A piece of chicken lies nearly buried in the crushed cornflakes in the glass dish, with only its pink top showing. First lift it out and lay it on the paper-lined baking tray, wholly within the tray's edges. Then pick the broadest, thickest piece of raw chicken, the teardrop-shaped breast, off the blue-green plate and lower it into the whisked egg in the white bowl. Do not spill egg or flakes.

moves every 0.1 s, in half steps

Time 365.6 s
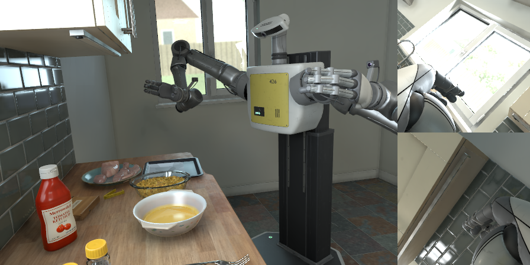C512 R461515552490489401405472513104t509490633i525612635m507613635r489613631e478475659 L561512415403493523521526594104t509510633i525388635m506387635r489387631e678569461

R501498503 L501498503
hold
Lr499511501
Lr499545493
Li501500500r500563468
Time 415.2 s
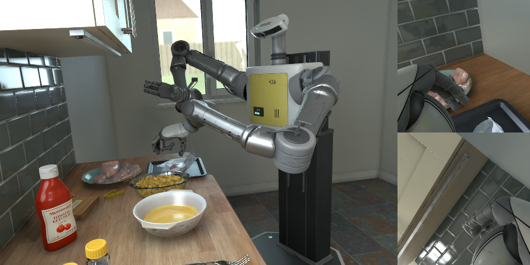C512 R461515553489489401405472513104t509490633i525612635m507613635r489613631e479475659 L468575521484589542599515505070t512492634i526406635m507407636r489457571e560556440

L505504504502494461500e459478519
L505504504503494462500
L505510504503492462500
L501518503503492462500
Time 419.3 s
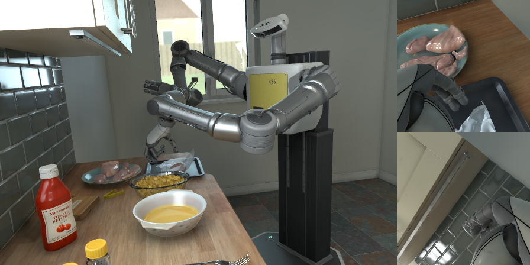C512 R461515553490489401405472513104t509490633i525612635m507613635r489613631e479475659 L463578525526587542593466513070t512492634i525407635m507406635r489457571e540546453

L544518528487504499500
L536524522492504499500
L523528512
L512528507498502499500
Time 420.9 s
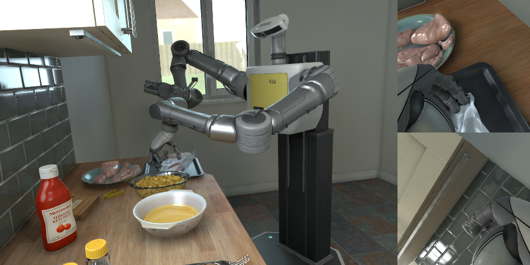C512 R461515553490489401405472513104t509490633i525612635m507613635r489613631e479475659 L464586529528589535593466513067t512492634i525407635m507411635r489457571e538546457

L493502497m500489501
L496502498
Lm500488501
Li501499501m500488501
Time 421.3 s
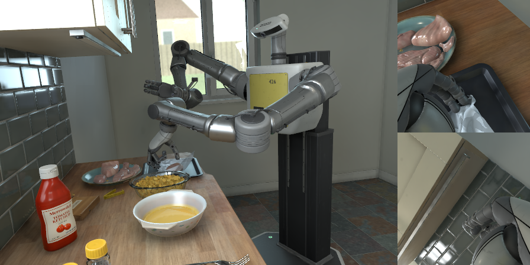C512 R461515553490489401405472513104t509490633i525612635m507613635r489613631e479475659 L463586529528589535593466513068t512492634i525407635m507410635r489457571e537546457

L501502498m500487501
hold
hold
L501498498m500488501
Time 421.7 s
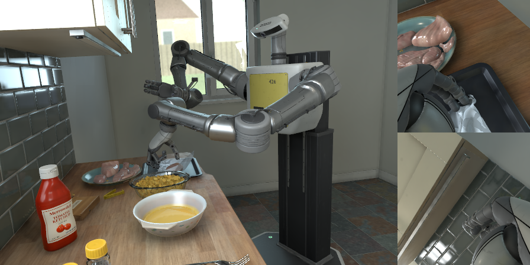C512 R461515553490489401405472513104t509490633i525612635m507613635r489613631e479475659 L463586529527590535593467513069t512492634i526406636m507407635r489457571e537546457

L501488498i500501499m500488500
L501474498
L499456497m500495500
L487446490505496504500m500501500e496484498
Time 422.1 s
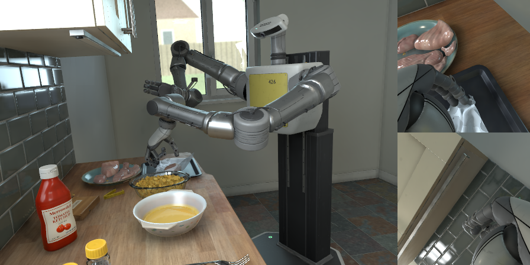C512 R461515553490489401405472513104t509490633i525612635m507613635r489613631e479475659 L462582529528589535593466513074t512492634i526407635m507396636r489457571e536543457

L468448479509492510500m500504500
L449460467514490517500m500508500
L432464457519488521500m500508500
L423472451522484525500
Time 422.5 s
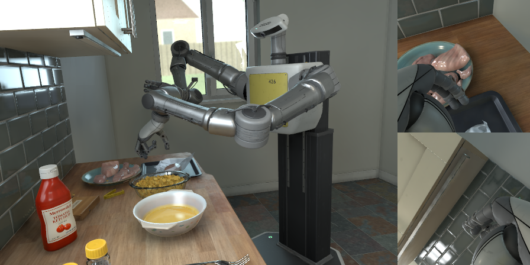C512 R461515553490489401405472513104t509490633i525612635m507613635r489613631e478475659 L452573524516588545595474516071t512492634i526407635m507404636r489457571e537542455

L420478449523484528500
L420488449523484528500
L420496449523484528500e502540516
L421504452523484528500e498544523
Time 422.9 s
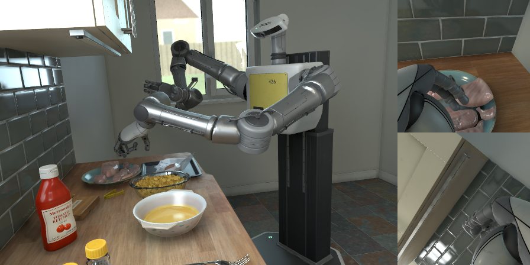C512 R461515553489489401405472513104t509490633i525612635m507613635r489613631e479475659 L434569514496581559596488523070t512492634i526407635m507406636r489457571e538547456

L424510454521484527500e496544529
L438508462518486523500
L457506473512488516500
L476502485507492510500
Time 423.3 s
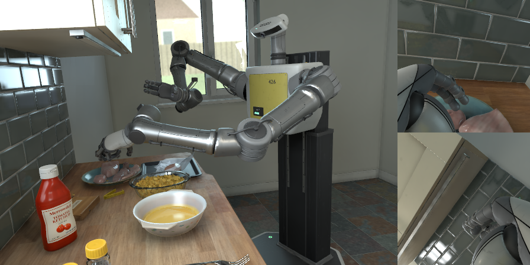C512 R461515553489489401405472513104t509490633i525612635m507613635r489613631e479475659 L420571506479571567595498531070t512492634i526407635m507406636r489457571e537554461

hold
L500500500501498503500
hold
hold
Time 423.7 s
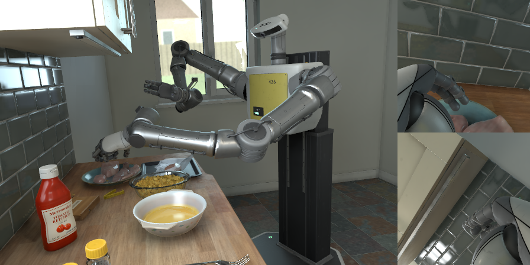C512 R461515553490489401405472513104t509490633i525612635m507613635r489613631e479475659 L418571506477570568594500533070t512492634i526407635m507406636r489457571e537555462

L499500506496500500500t500499500i500501500m500501500
L494502515489502500500
L483506528481504498500
L472512538470504498500
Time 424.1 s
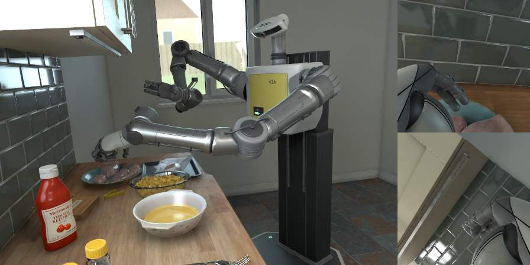C512 R461515553489489401405472513104t509490633i525612635m507613635r489613631e479475659 L416572508478574563595502531068t512491634i526407635m507407636r489457571e535552464

L467516545462504497500
L467518546460504496500
L470524544462504497500
L476532535466504498500
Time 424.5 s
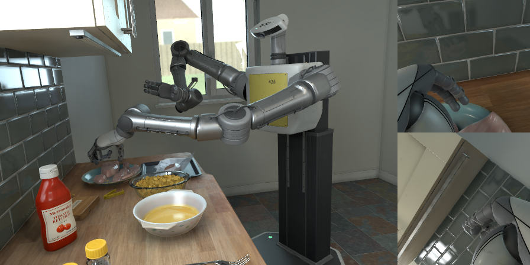C512 R461515553489489401405472513104t509490633i525612635m507613635r489613631e479475659 L409578517482589543596506527068t512491634i526407635m507407636r489457571e525542474

L485536524472504499500
L494536513481502498500
L499532506489502500500
L503528503
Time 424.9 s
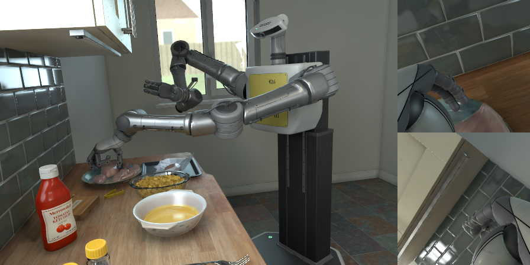C512 R461515553490489401405472513104t509490633i525612635m507613635r489613631e479475659 L406586520484594529597509524068t512491634i526407635m507407636r489457571e522540482

L502520501
L503514499
L503510499
hold
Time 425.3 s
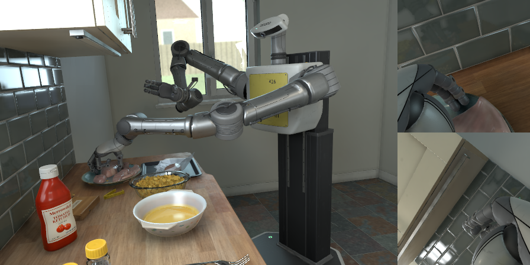C512 R461515553490489401405472513104t509490633i525612635m507613635r489613631e479475659 L406588520484594529597509523068t512491634i526407635m507407636r489457571e521541483

hold
hold
Li500501500
L503508499499500502500t501496500i500505500m500504499
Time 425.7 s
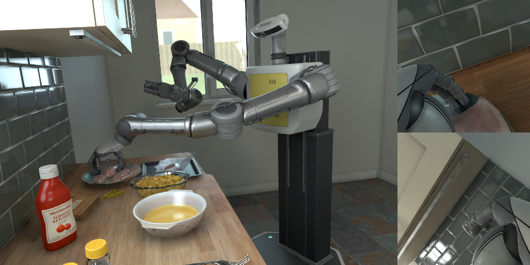C512 R461515553490489401405472513104t509490633i525612635m507613635r489613631e478475659 L406588520485594529597508523068t512491634i526408635m507407636r489457571e521541483

L503508499497500501500t501493500i500508500m500507499
L503508499494500499500t502490500i500510500m500510500
L502508501495500498500t502488500i500511500m500511500
L502508501495502498500t502488500i500511500m500511500
